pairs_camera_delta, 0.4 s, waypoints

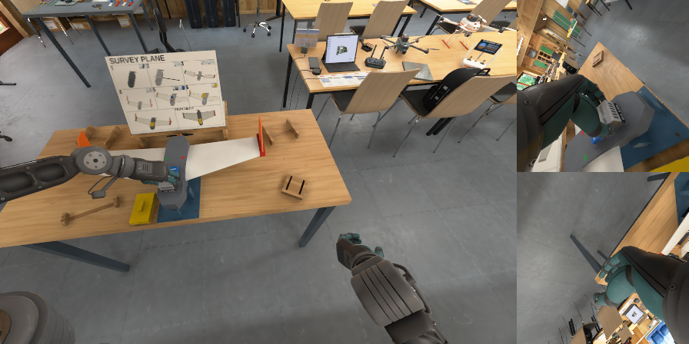R 284 199 506, 78 -6 63, -62 8 78, 33, tips 15 23 124, 21 71 126, 4 71 126, -12 71 121. L -318 35 672, -3 30 95, -99 9 -6, 45, tips 15 -16 124, 24 -75 125, 6 -75 125, -10 -43 56. Base. Head 31 55. Camera 721, 0 -57 -82

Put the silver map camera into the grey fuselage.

R: position x=+0 y=+0 z=+0 grip=+1 thumb thumb_x=+0 thumb_y=+0 thumb_z=+0 index index_x=+0 index_y=+0 index_z=+0 middle middle_x=+0 middle_y=+0 middle_z=+0 ring ring_x=+0 ring_y=+0 ring_z=+0 | L: position x=+0 y=+6 z=+8 grip=-15 thumb thumb_x=+1 thumb_y=-22 thumb_z=-4 index index_x=-1 index_y=+11 index_z=-2 middle middle_x=-1 middle_y=+11 middle_z=-3 ring ring_x=+0 ring_y=+1 ring_z=+1 | base forward=+0 left=+0 turn_left=+0.0
